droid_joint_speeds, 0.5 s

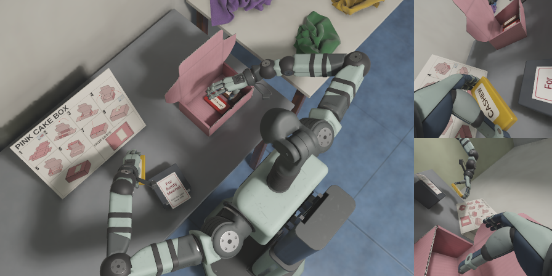R joints 131 85 29 125 4 -20 -106, 430 -186 167, 28 50 -82, 40 72 57, 81, tips 13 -11 103, 17 89 104, 3 89 106, -11 90 102. L joints 123 64 56 121 44 -3 -77, 456 212 149, -1 0 -100, -70 71 1, 81, tips 13 20 98, 18 -96 101, 4 -95 103, -10 -97 98. Torso joints 697. Base. Camera -16 408 1585, 24 -29 -93, -73 -68 2

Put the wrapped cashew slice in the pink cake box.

[-0.01, -0.04, 0.00, 0.00, -0.03, 0.02, 0.02, 0.00, 0.000, 0.000, 0.000, 0.000, 0.000, 0.000, 0.000, 0.000, 0.000, 0.000, 0.000, 0.000, -0.01, 0.01, -0.01, -0.02, -0.01, -0.02, -0.03, 0.00, 0.000, 0.000, 0.000, 0.000, 0.000, 0.000, 0.000, 0.000, 0.000, 0.000, 0.000, 0.000, 0.000, -0.096, -0.253, -0.041]
